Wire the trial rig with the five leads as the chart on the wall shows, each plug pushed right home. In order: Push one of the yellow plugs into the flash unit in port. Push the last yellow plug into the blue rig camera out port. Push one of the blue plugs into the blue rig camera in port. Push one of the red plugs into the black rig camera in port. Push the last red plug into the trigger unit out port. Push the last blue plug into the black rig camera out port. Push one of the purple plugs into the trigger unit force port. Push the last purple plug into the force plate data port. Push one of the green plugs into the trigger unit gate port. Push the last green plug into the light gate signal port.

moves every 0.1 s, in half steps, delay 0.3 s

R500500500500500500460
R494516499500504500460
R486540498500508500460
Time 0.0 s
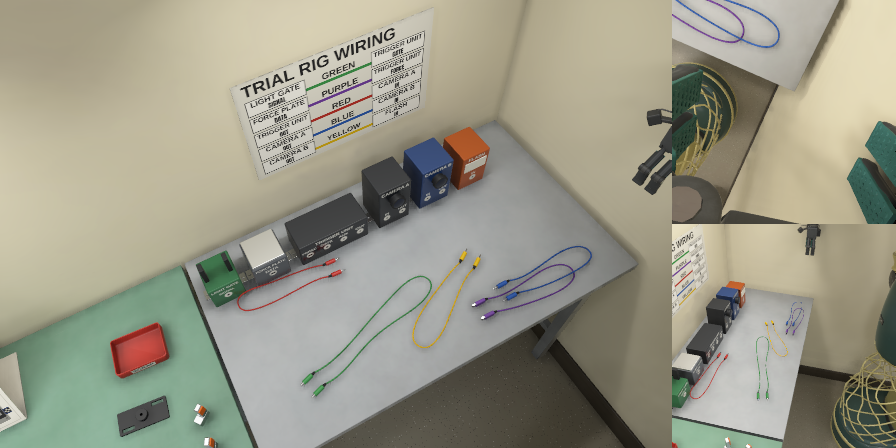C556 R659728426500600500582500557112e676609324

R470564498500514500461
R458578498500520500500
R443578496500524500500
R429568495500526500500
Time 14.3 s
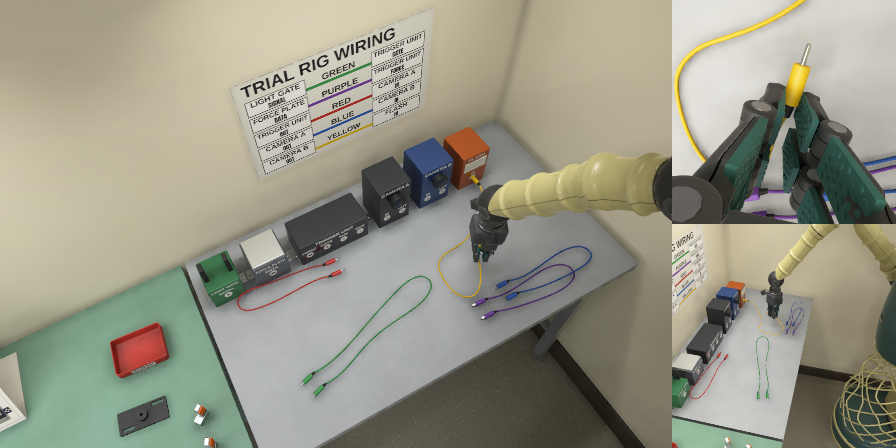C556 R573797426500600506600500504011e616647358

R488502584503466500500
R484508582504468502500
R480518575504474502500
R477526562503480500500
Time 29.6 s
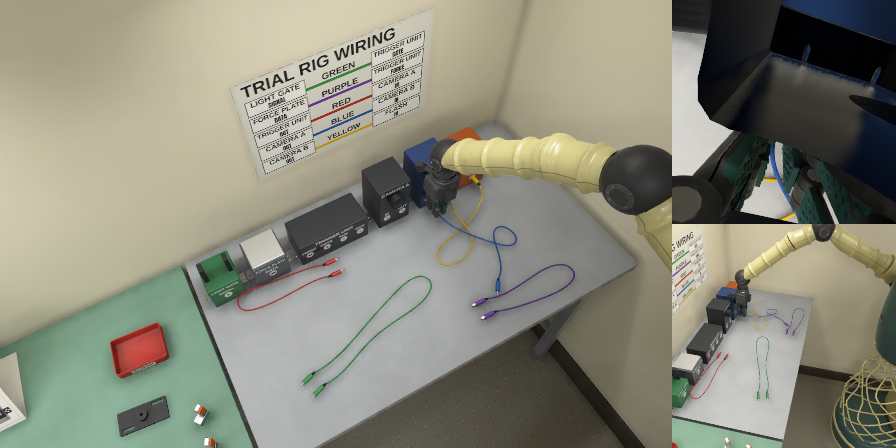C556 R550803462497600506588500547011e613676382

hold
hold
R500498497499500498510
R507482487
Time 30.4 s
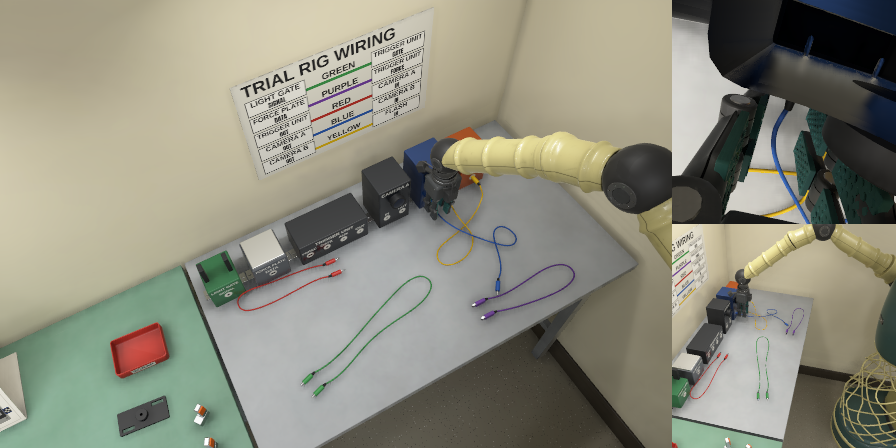C556 R551799458498600504588500547042e615672380

R573472441497530500531
R577484446497534500500
R578486448496536498500
R577486449496536498500
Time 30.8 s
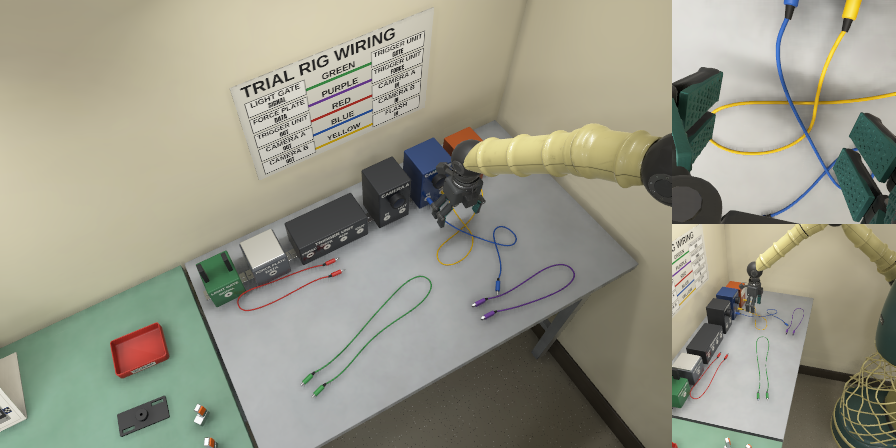C556 R564789445498600505594501533111e621654370

R578488450497538500500
R578488450496538498500
R580486449496536498500
R577486449499536498500
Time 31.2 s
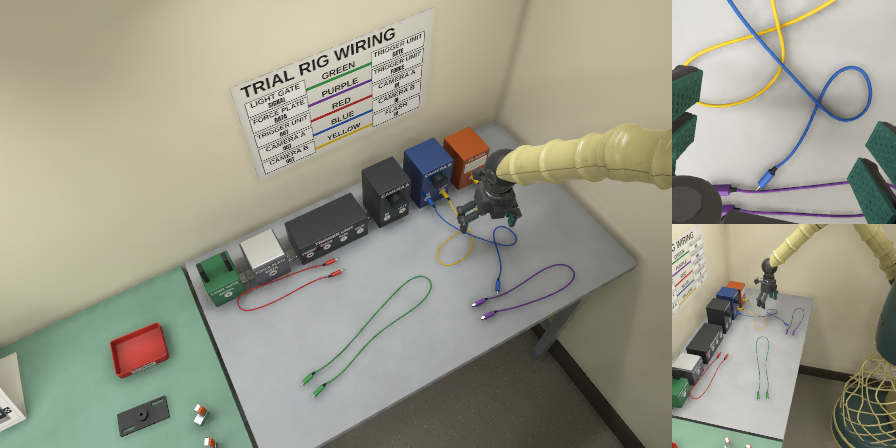C556 R579787435498600504600501509112e625645363

R578488450499536498500
R577488452496536498500
R577488452496536498500
R572488453497534500500
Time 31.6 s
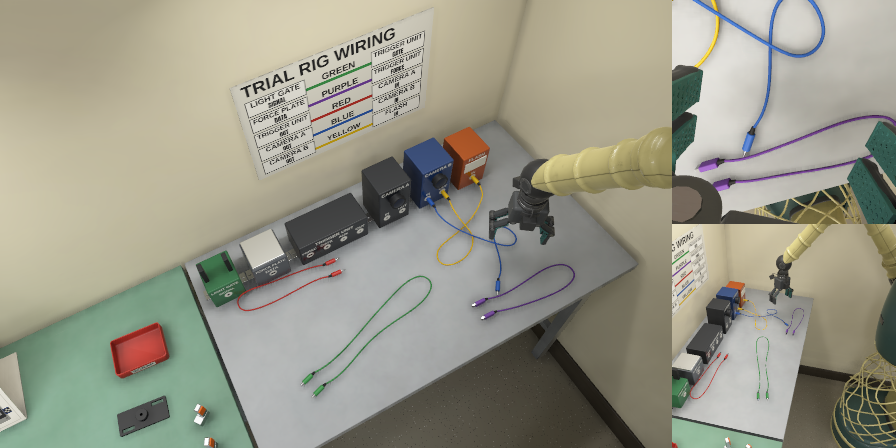C556 R599784423499600503597501477112e631633352

R565488456497530500500e526474472
R551492467498524497500e518482478
R535494480498516497500e508488484
R518496488499508498500e501494489
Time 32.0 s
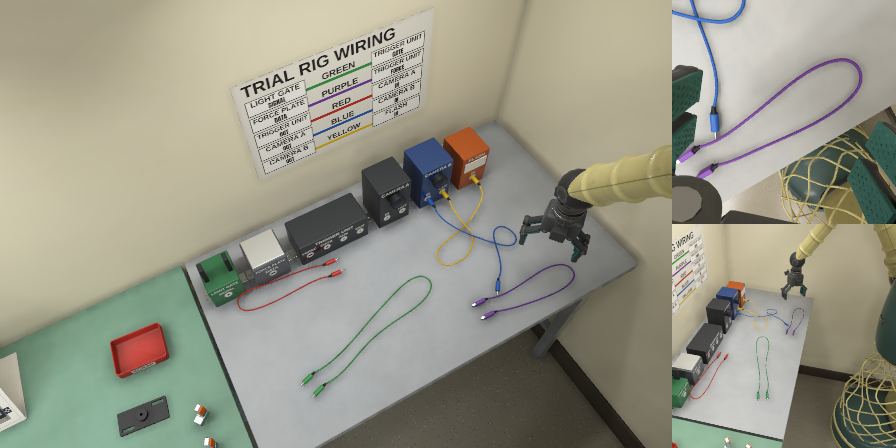C556 R615781412499600501588501453112e637626344

hold
hold
hold
hold
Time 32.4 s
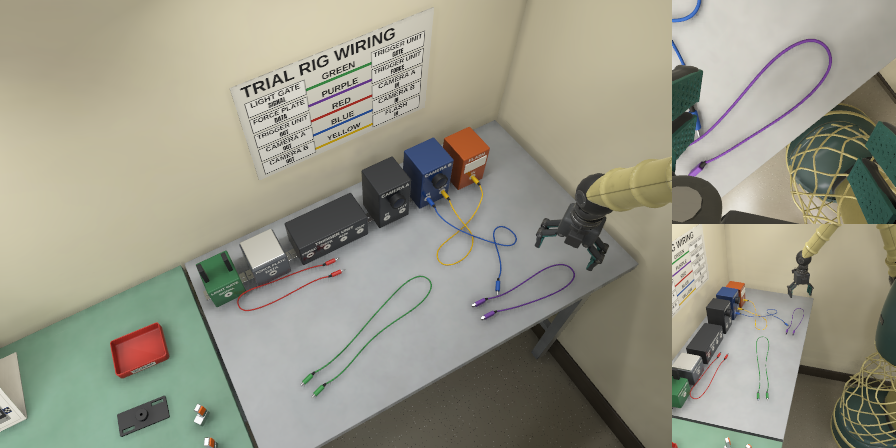C556 R620780409500600500584500446112e639625342

R499492498e498494501
R499484498e500484500
R500474500e500474503
R500466500e500466503
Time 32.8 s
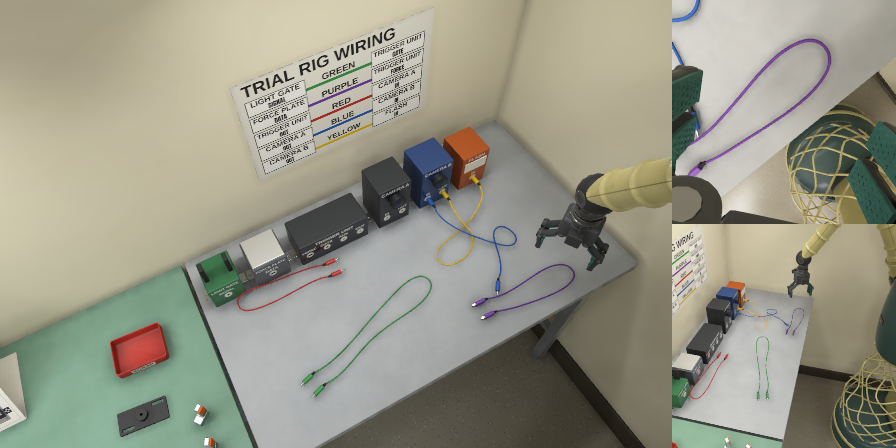C556 R620780409500600500584500446112e638624342

R500458500e500460500
R499452498e501456494
R499446498e503454490
R500452500e502458496
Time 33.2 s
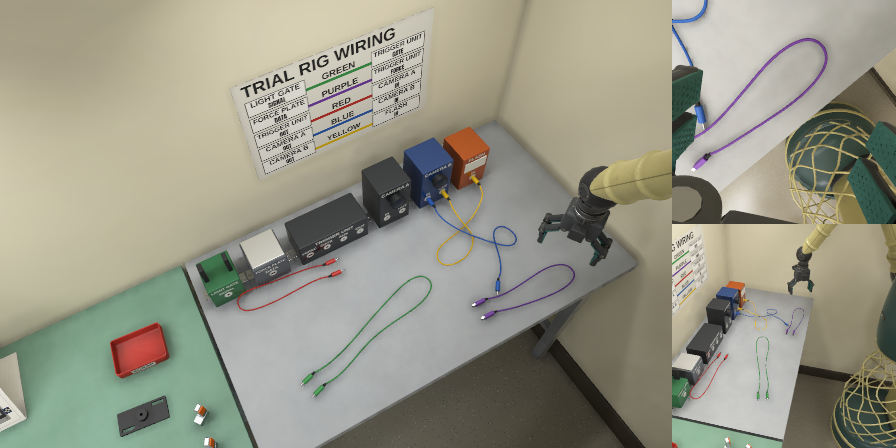C556 R620772409500600500584500446112e638617342

R500458500e500460500
R500462500e498460501
R500462500e500460503
R502460499e501460502
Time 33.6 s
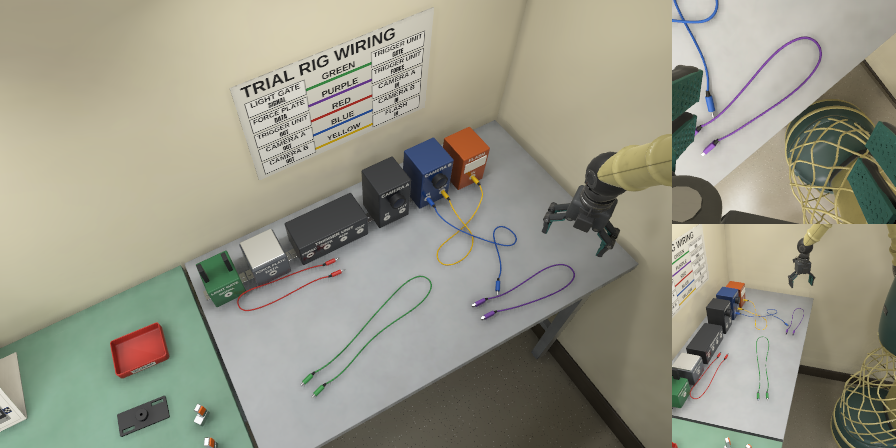C556 R620763409500600500584500446112e639609340

R499458498e502460499
R499460498e500460500
R500462500e498460501
R500460500e498460501
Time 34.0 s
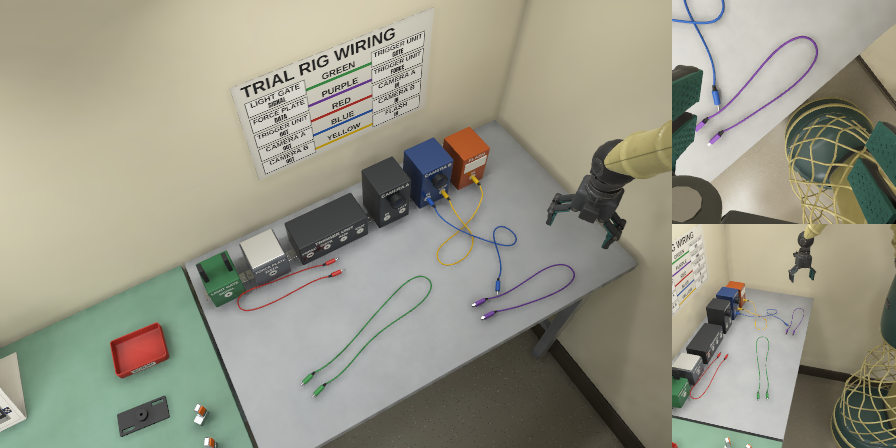C556 R620753409500600500584500446112e639598341

R500456500e500458500
R500456500e500458500
R499460498e498460501
R499458498e500460500
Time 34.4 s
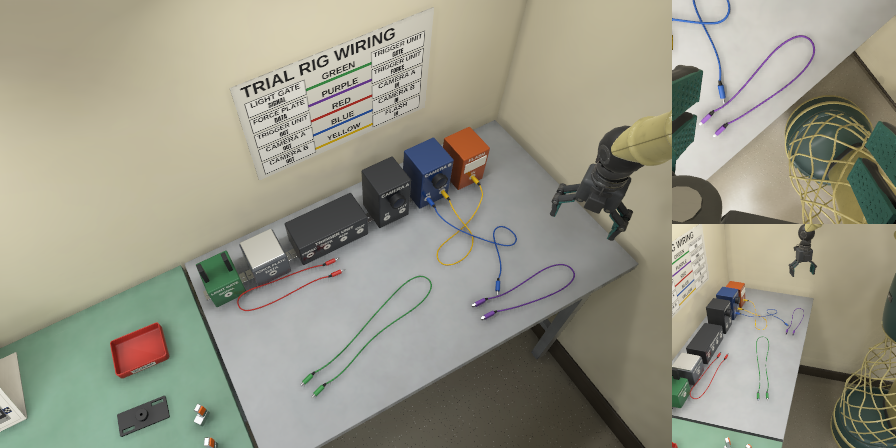C556 R620743409500600500584500446112e639589341

R500458500e502458499
R500460500e501460502
R500460500e498460501
R500458500e500458500
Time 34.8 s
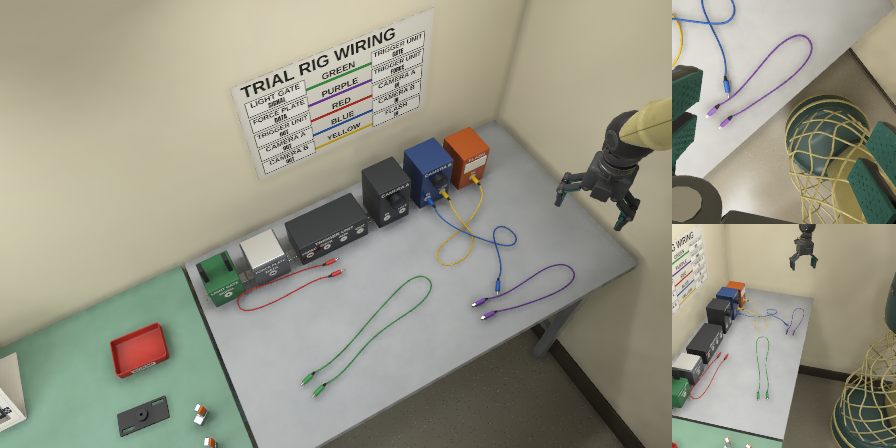C556 R620734409500600500584500446112e639580341

R499460498e500460500
R500460497e500460500
R502462499e500460503
R500468500e496464508
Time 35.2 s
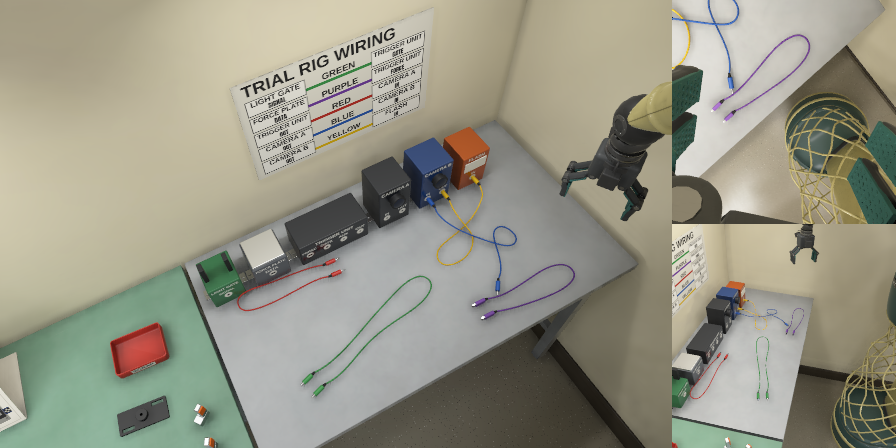C556 R620725409500600500584500446112e639571341

R500478500e496472508
R498488501e498486504
R499496498
hold
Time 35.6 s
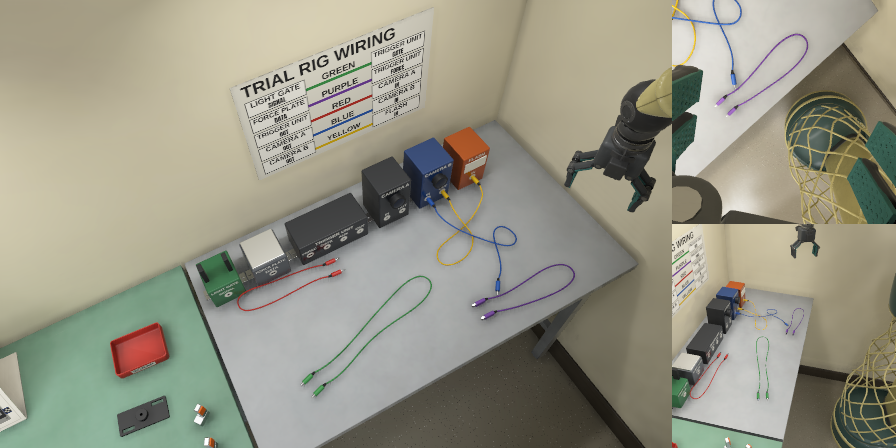C556 R620718409500600500584500446112e638563342

hold
R500498500
hold
B500500501
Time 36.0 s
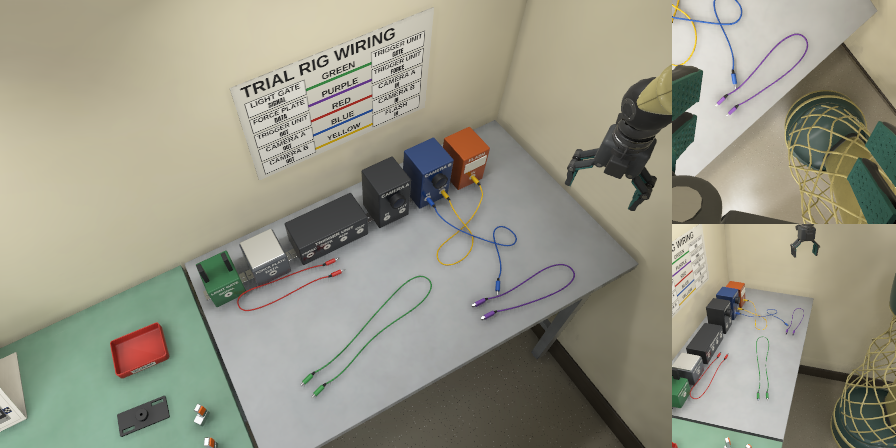C556 R620718409500600500584500446112e638562342

B500500507
B500500516
B500500525
R496500498 B500500533
R496500498 B500500542
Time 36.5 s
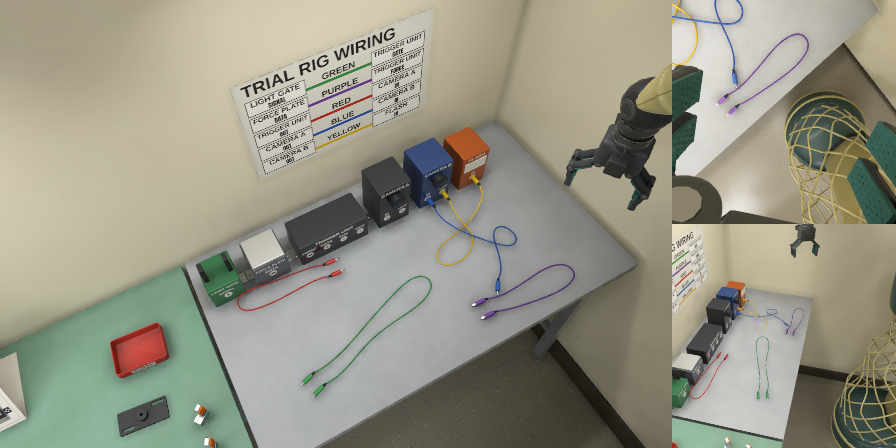C556 R618718409500600500585500447112e636562342

B500500550
R497498500 B500500557
B500500562
B500500567
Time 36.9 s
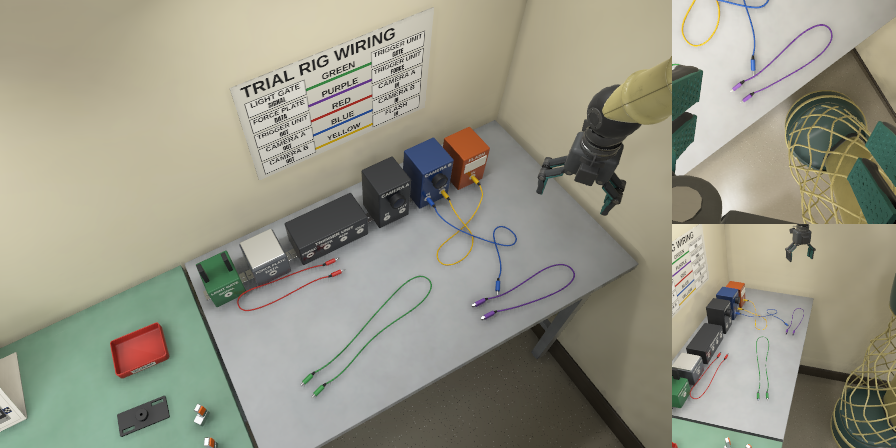C556 R599718404500600500590500457112e623562339

B500500573
R498498497 B500500576
B500500579
B500500579
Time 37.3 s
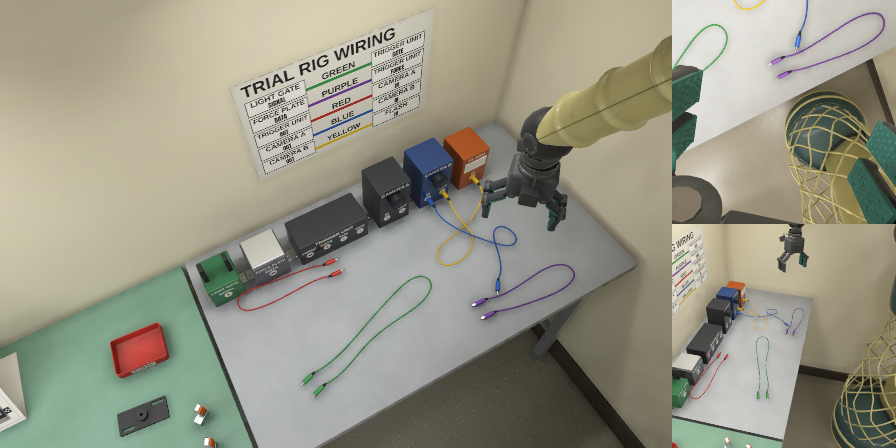C556 R568718391500600500597500476112e604562332

R502500499 B500500580
B500500578
B500500577
B500500573
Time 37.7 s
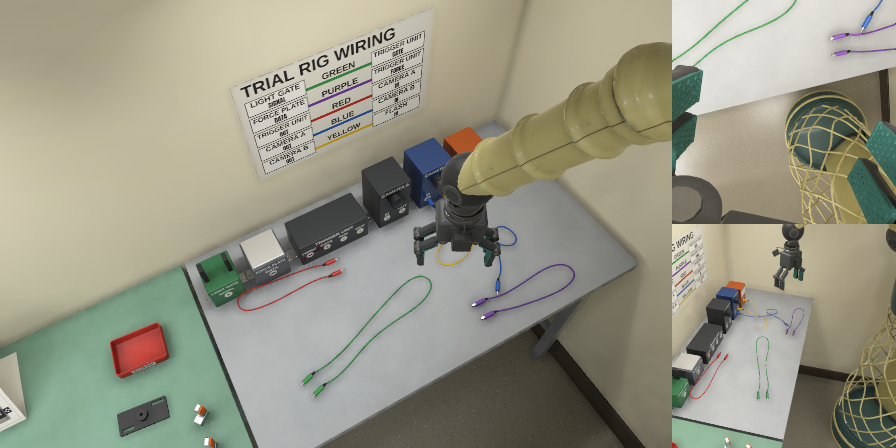C556 R534718367500600500600500500112e583562318

B500500569
B500500564
B500500558
B500500552
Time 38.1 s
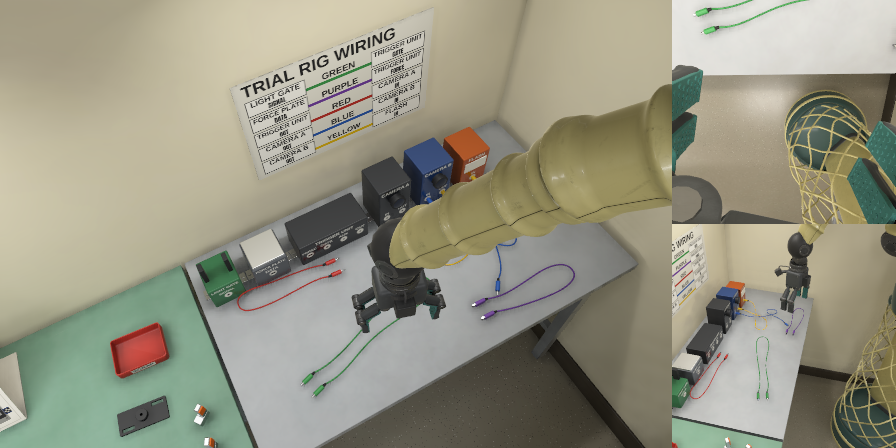C556 R508718337500600500597500523112e568562302

R501498502 B500500544
B500500536
B500500527
R502500503 B500500518
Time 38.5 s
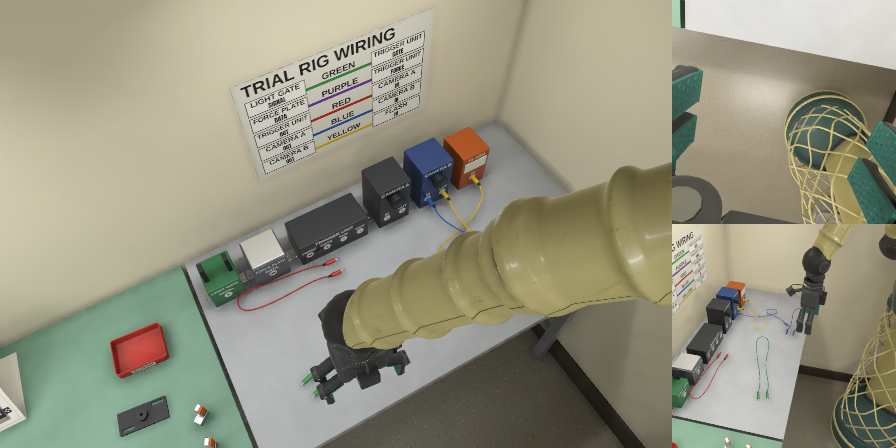C556 R494718311500600500592500540112e559562288

B500500509
B503500500
R501500502 B511500489
B522500477
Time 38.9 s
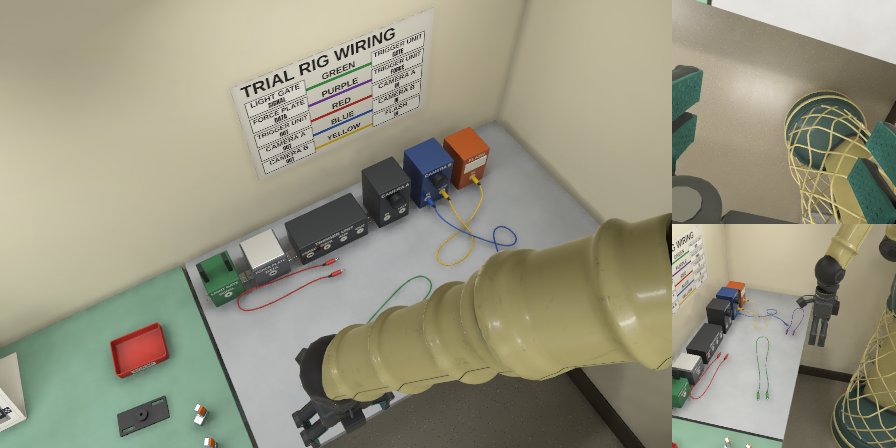C556 R489718300500600501589500546112e557562283

B533499467
R494504502 B542498458
R498502504 B549498452
B554498448
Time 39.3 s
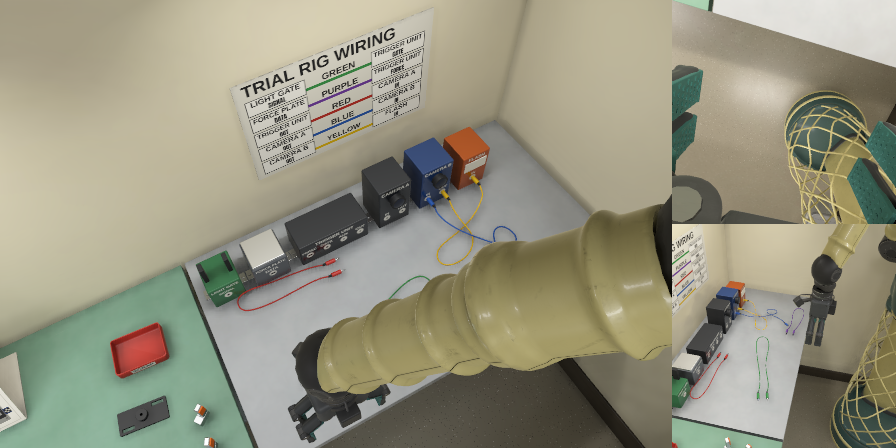C556 R486717307500600500591500542112e550562288

R500500500500502500500 B557497444
R500500500 B559497442
B558497445
B555497448
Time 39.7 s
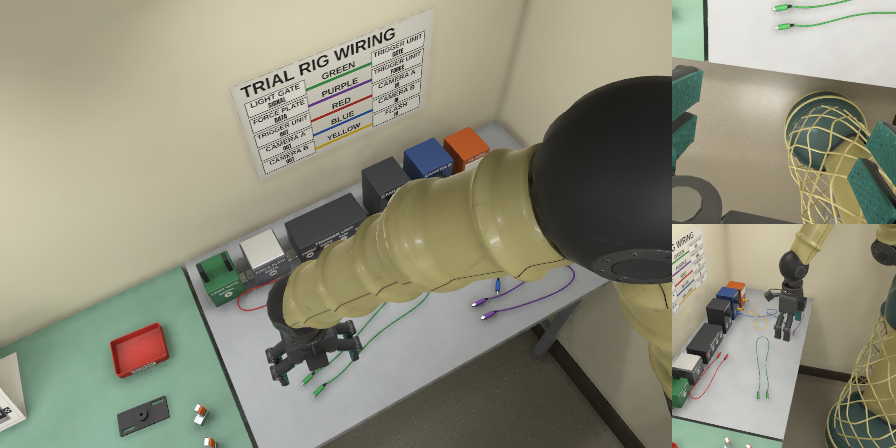C556 R475718331500600500596500528112e535562303

B548498454
R503496498 B541498461
B532499469
B521499481
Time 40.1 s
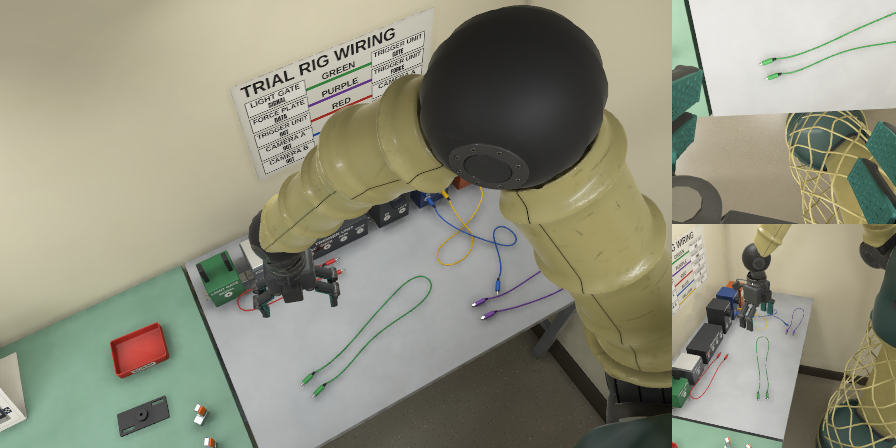C556 R467718359500600500599500510112e523562320

R502498496 B510500491
R502496493
hold
R500498497500498500500
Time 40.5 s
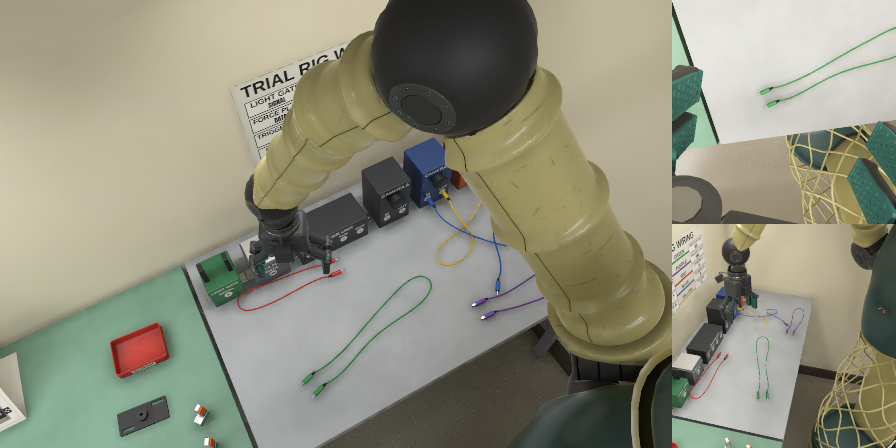C556 R465718373500600500600500502112e518562327

hold
hold
hold
hold
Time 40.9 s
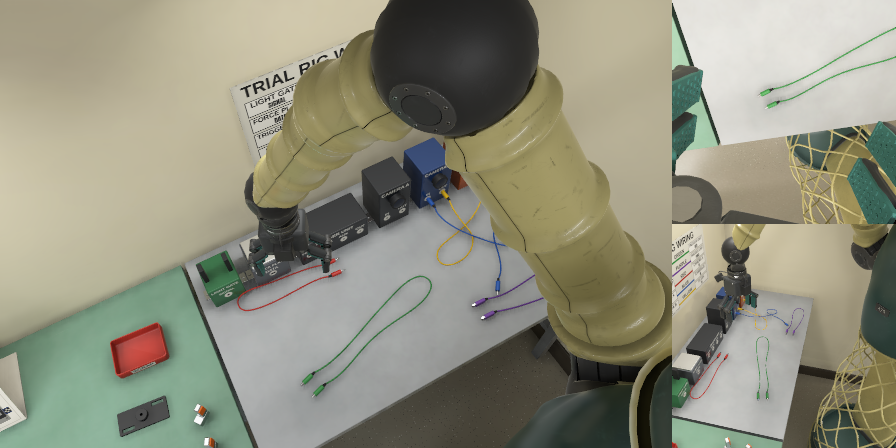C556 R465717372500600500600500503112e518562327

hold
hold
R501522517500508500460
R506546533500518500460
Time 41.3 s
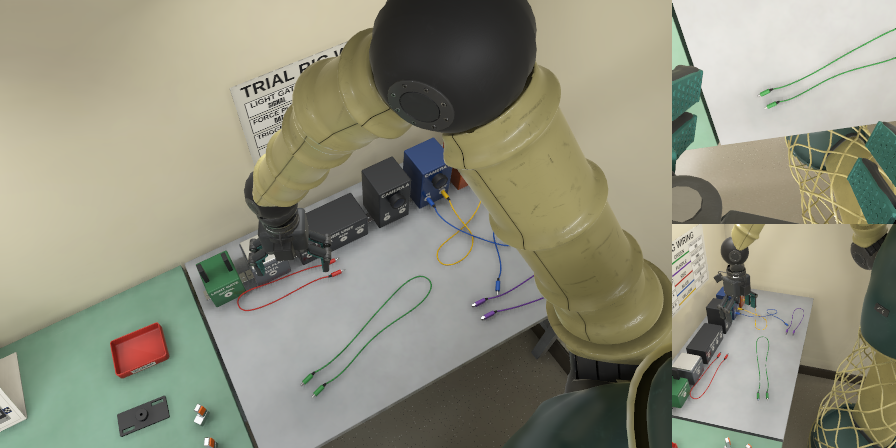C556 R465718372500600500600500503112e518562327

R505566545502526499460
R505574547502532499466
R506576546503534500500
R508574542503534500500
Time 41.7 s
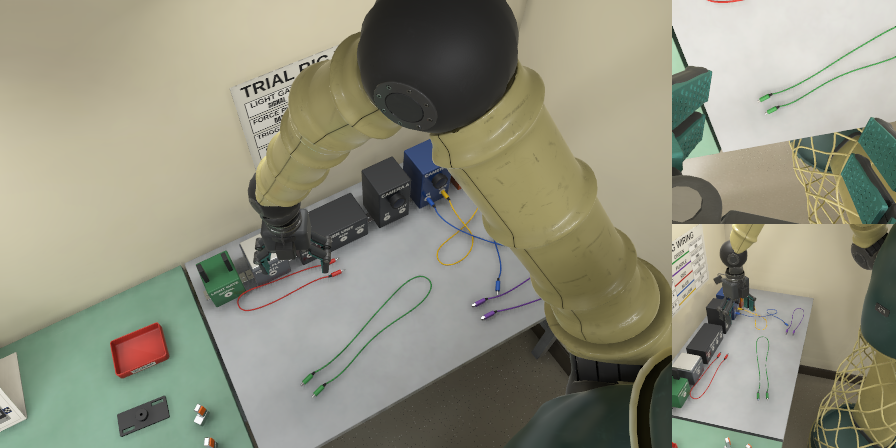C556 R466723376500600500600500496094e515565331

R507570541503536500500
R505572542503536500500
R505574542502534499500
R505572542502534499500
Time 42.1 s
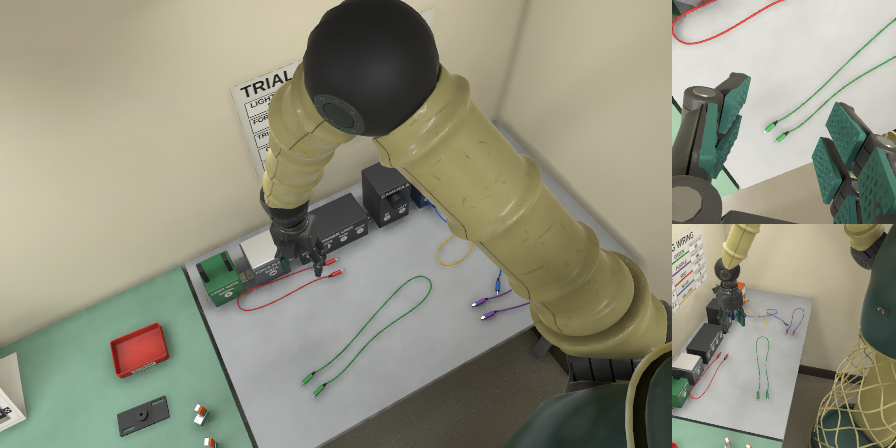C556 R467741387501600501595499468061e500580343

R507570541503534500500
R507570541504534499500
R507572541504536499500
R506572539503536500500
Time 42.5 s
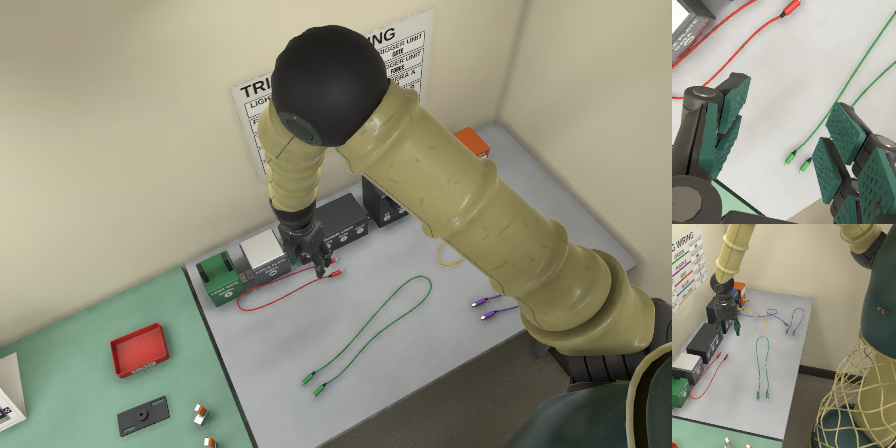C556 R468756396503600501584498446061e493590350

R506572539503534500500
R507574541503534500500
R506572533503530500500
R506568523503526500500
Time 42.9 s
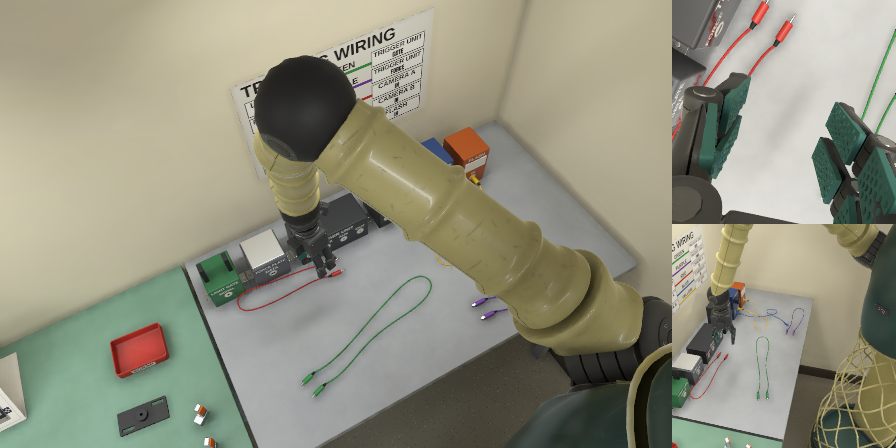C556 R469774406504600502564499423061e484609360

R504554515503520500500
R502536506501512502500
R502518499
R502504499500502500500
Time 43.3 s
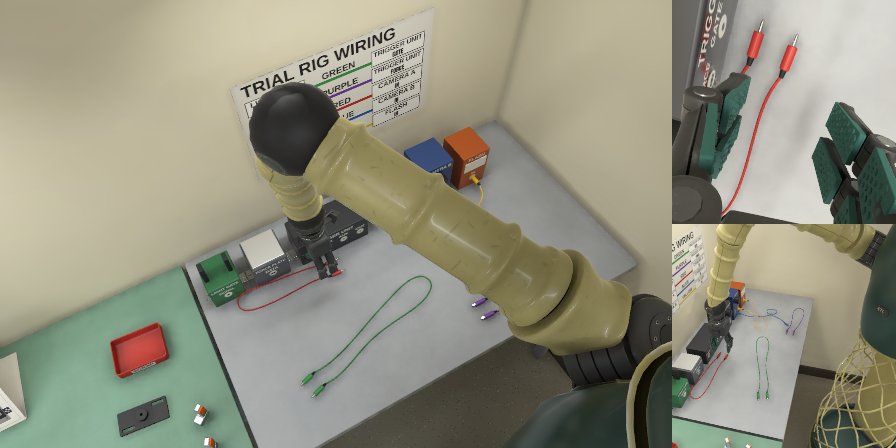C556 R471790413505600502545500411061e479623366

hold
hold
hold
hold
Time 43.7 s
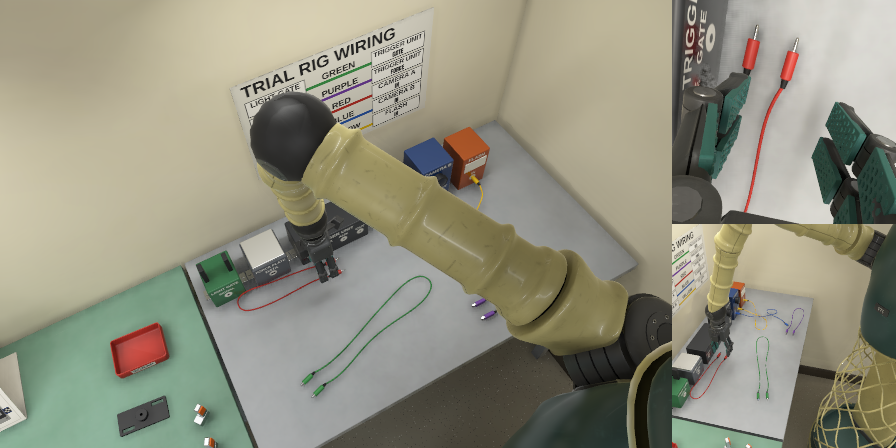C556 R471794413505600502542500409061e479625367

R501524502500502500461
R502550503500504500460
R502562506500506500462
R502562506500506500500
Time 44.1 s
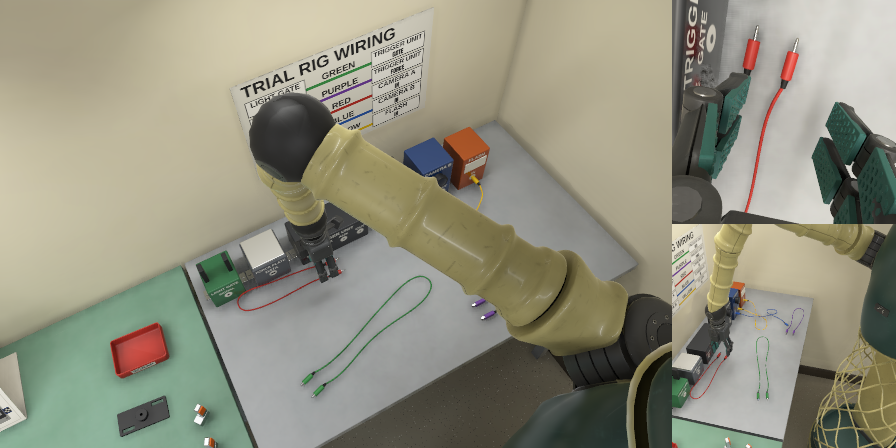C556 R471794414505600502542500409060e478627368

R501550502
R502534499501502502500
R502520499
R503512500
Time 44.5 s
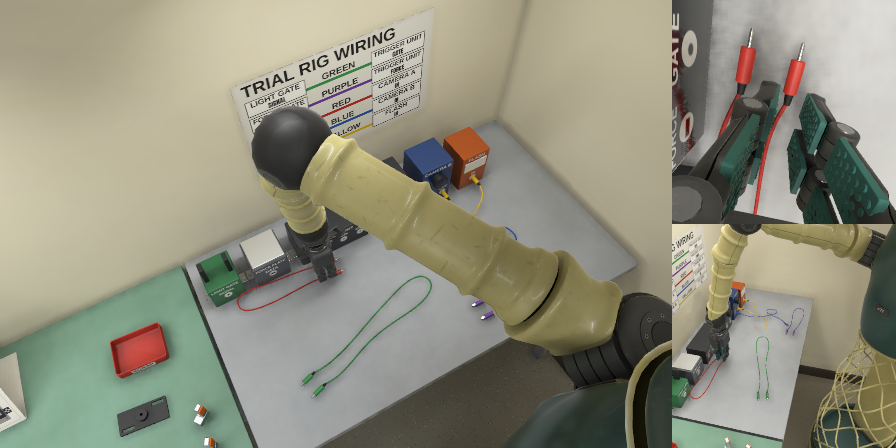C556 R471808415506600501538499407019e477639372

R500508500
hold
hold
R500504500
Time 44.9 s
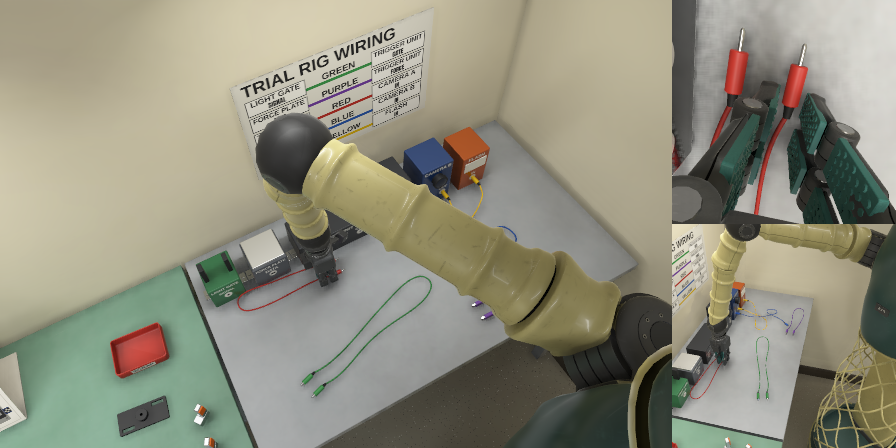C556 R471811415505600502537500407019e477641374

R500500500502500499490
R500500500502500499490
R500500500500500497491
R500500500500500500494
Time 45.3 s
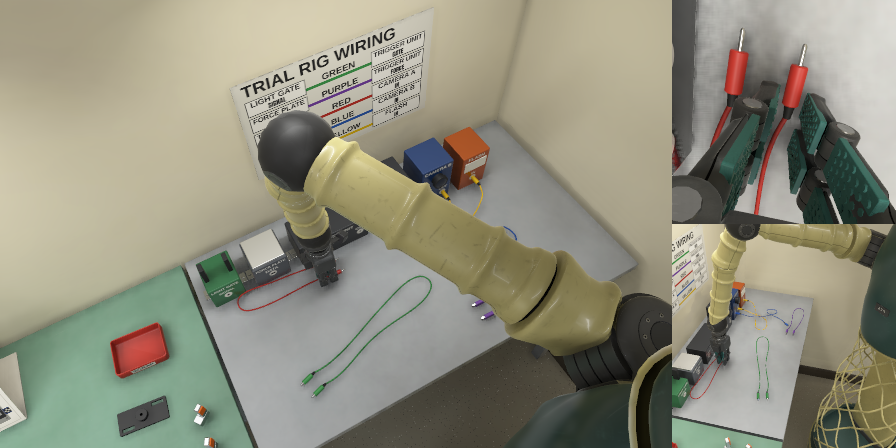C556 R471811415504600502537500407019e478641375

R499500498500500500494
R500500500500500500494
R502494499500498500500
R504472499500496500500
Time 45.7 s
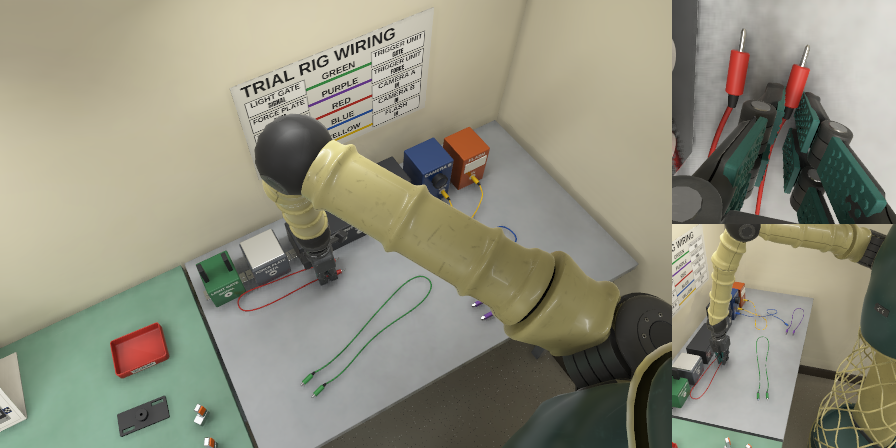C556 R471811415505600502537500407011e477641374

R509448498500492500500
R523440497500482500500
R539448494502472499500
R547464501502466499500
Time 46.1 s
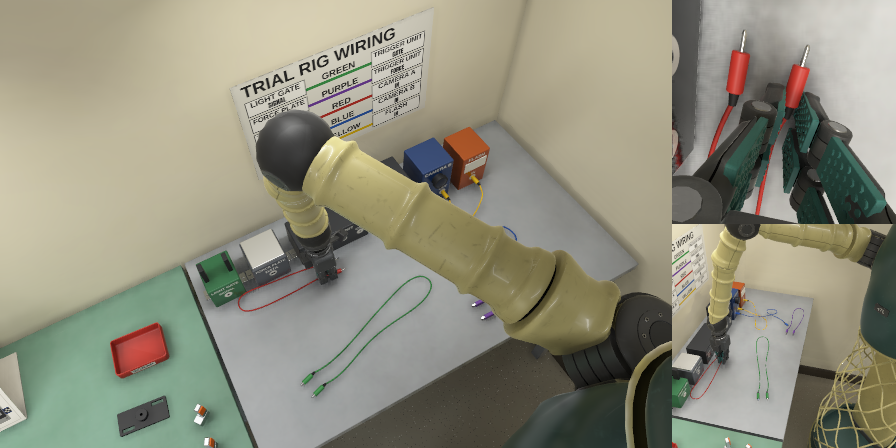C556 R472807415505600502539500408011e479635374

R547478508499464498500
R544488511499466498500
R544494513502466499500
R546496512502466499500
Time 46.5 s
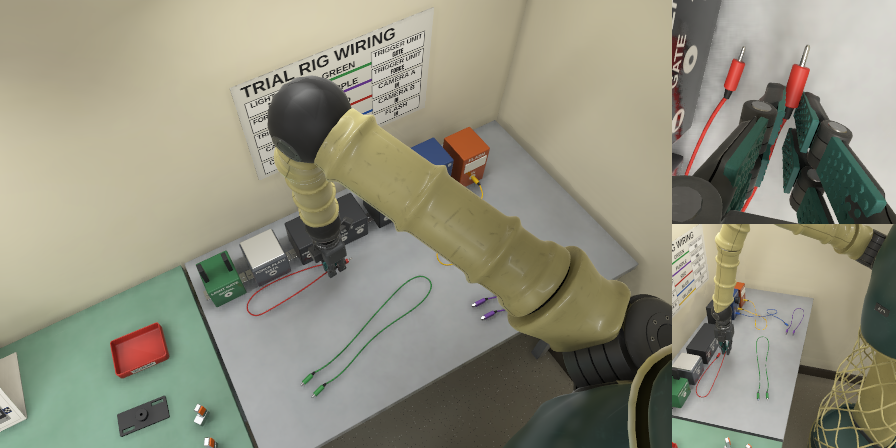C556 R481797415504600504559501419011e488624380

R547498514500466500500
R548500515500466500500
R548500515500466500500
R547500514502464499500
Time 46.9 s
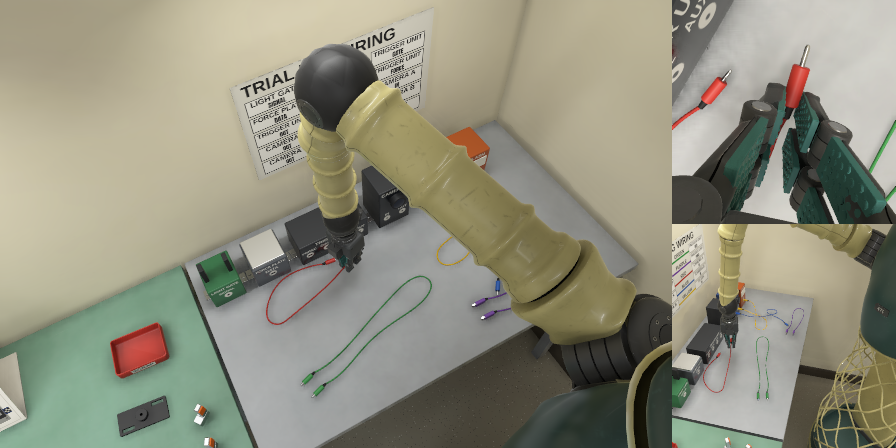C556 R489796418504600505576501435011e494622387

R547498514502464499500
R545498515502466499500
R548498515502466499500
R547500514500466500500
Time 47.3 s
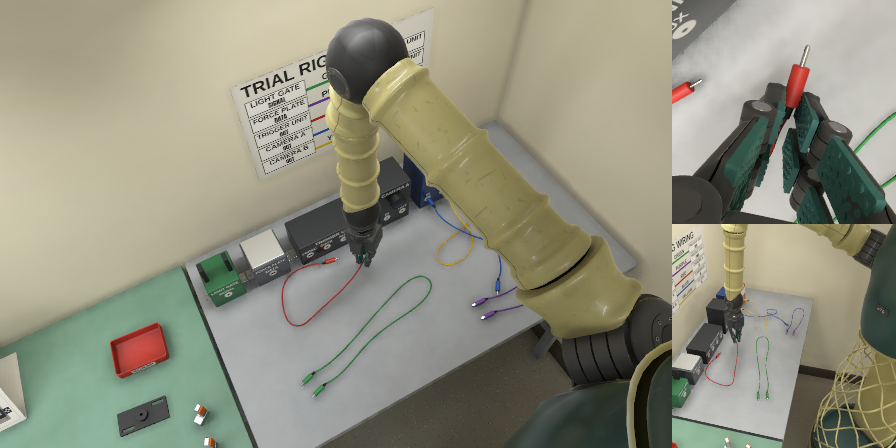C556 R500796421502600506591501458011e505621397

R545500515500466500500
R548500515502466499500
R547500514502466499500
R542500515500466500500
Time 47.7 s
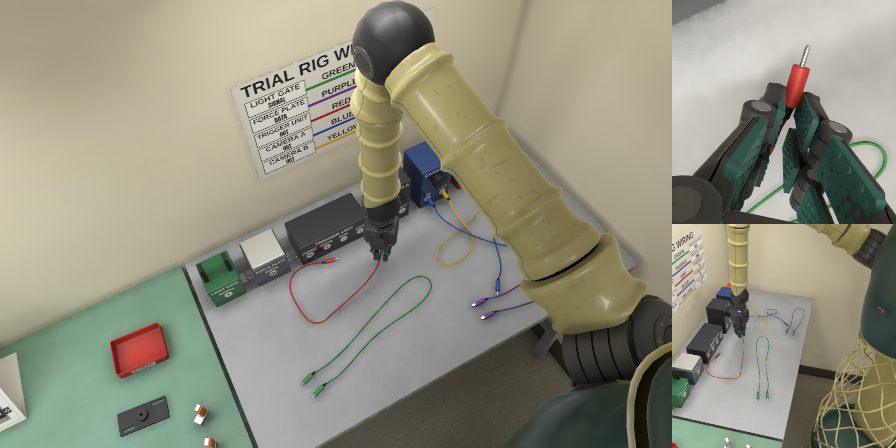C556 R512796425500600507599501487011e517620407

R542500518500466500500
R536506523502466499500
R525512528502466499500
R511516532502468499500
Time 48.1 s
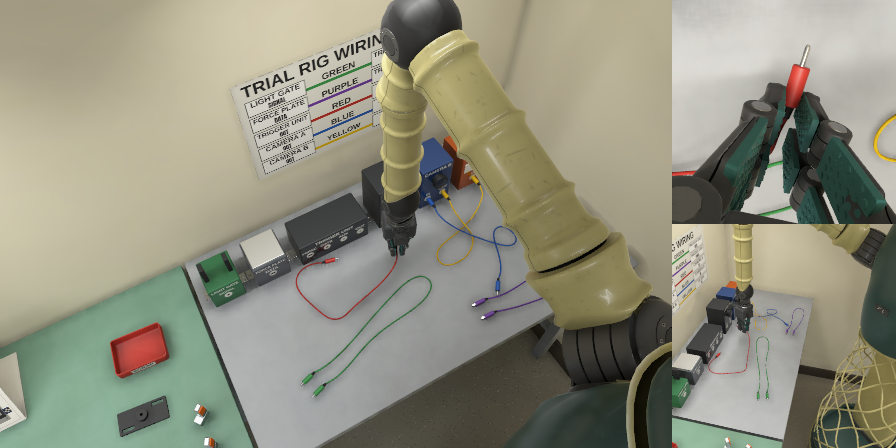C556 R522797429498600508599501514011e528620413

R501520533502472499500
R494518528500480500500
R491514520500486500500
R493506511501492502500
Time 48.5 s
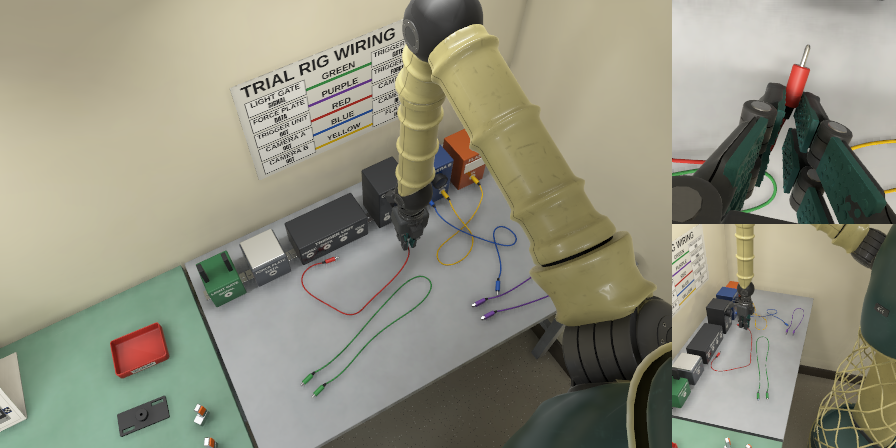C556 R526800435497600508592500538011e533624418

hold
R499498498
hold
hold
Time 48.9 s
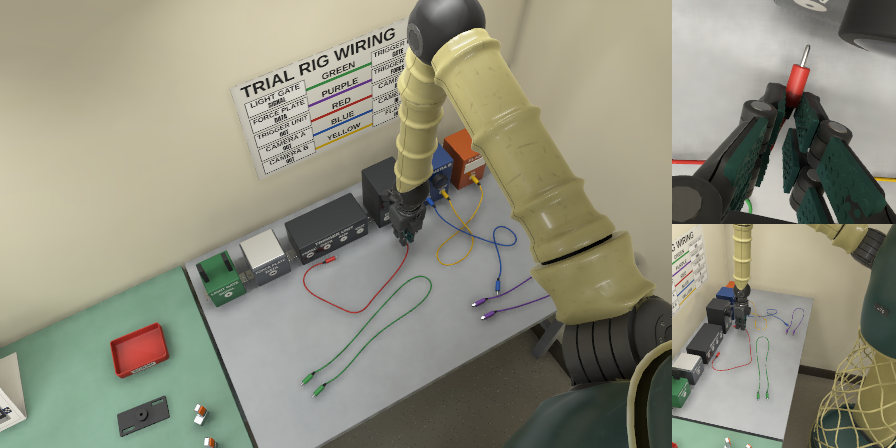C556 R525803440496600507588500547011e535626420

hold
R491500507
R481500515
R483502514500502500500
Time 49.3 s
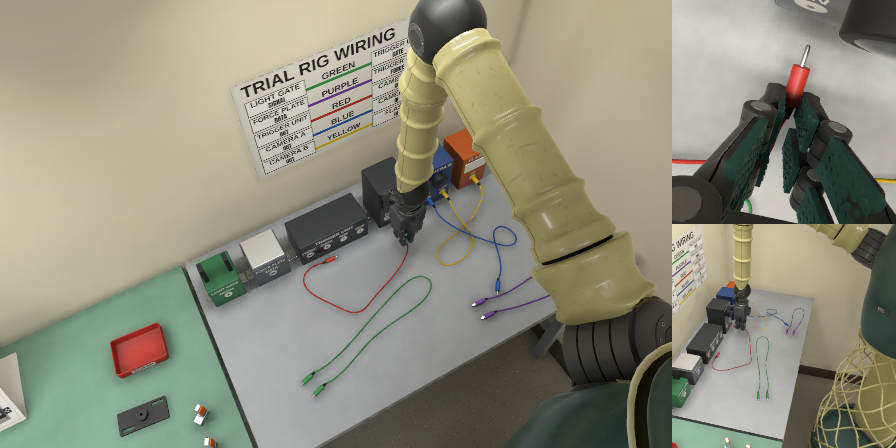C556 R525802440496600508588500547011e535626420

R492502509
R496502508
R497500505
R497502502
